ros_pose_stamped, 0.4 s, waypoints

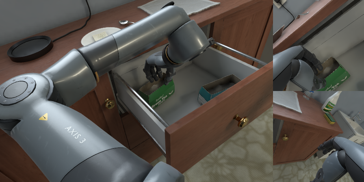R 676 -69 269, 0 0 -100, 100 0 0, 96, tips 17 -13 122, 29 106 123, 6 107 125, -18 107 121. L 563 311 113, 7 6 -100, -67 -73 -9, 20, tips 17 -28 124, 25 -65 125, 6 -65 125, -14 -66 121. Camera 64 254 519, 71 22 -67, 18 -97 -13
right_pose: {position: {x: 0.6759, y: -0.0694, z: 0.2694}, orientation: {x: -0.707, y: -0.707, z: 0.000, w: 0.000}}
right_gripper: {position: 0.0960}
right_thumb: {thumb_x: 0.0168, thumb_y: -0.0127, thumb_z: 0.1219}
right_index: {index_x: 0.0291, index_y: 0.1060, index_z: 0.1235}
right_middle: {middle_x: 0.0056, middle_y: 0.1070, middle_z: 0.1246}
right_ring: {ring_x: -0.0180, ring_y: 0.1068, ring_z: 0.1211}
left_pose: {position: {x: 0.5625, y: 0.3112, z: 0.1130}, orientation: {x: -0.931, y: 0.363, z: -0.021, w: 0.039}}
left_gripper: {position: 0.0201}
left_thumb: {thumb_x: 0.0172, thumb_y: -0.0283, thumb_z: 0.1236}
left_index: {index_x: 0.0251, index_y: -0.0651, index_z: 0.1248}
left_middle: {middle_x: 0.0056, middle_y: -0.0647, middle_z: 0.1247}
left_ring: {ring_x: -0.0142, ring_y: -0.0656, ring_z: 0.1211}

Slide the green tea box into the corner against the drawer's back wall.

left_pose: {position: {x: 0.5643, y: 0.3141, z: 0.1098}, orientation: {x: -0.924, y: 0.380, z: -0.010, w: 0.043}}
left_gripper: {position: 0.0196}
left_thumb: {thumb_x: 0.0170, thumb_y: -0.0276, thumb_z: 0.1230}
left_index: {index_x: 0.0250, index_y: -0.0651, index_z: 0.1252}
left_middle: {middle_x: 0.0056, middle_y: -0.0633, middle_z: 0.1247}
left_ring: {ring_x: -0.0144, ring_y: -0.0660, ring_z: 0.1211}
